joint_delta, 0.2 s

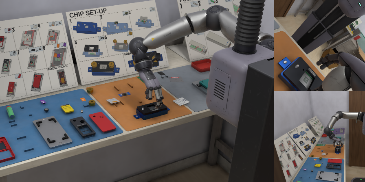R joints 101 10 63 83 141 82 63, 380 56 54, -1 0 -100, -100 10 1, 61, tips 13 2 105, 20 76 105, 5 76 105, -8 34 55. Torso joints 775. Base. Camera -739 948 872, 71 -52 -48, -57 -82 4

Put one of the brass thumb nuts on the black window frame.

R502497502499497506491501t500501500i500499500m500499500r500500500 B500500500
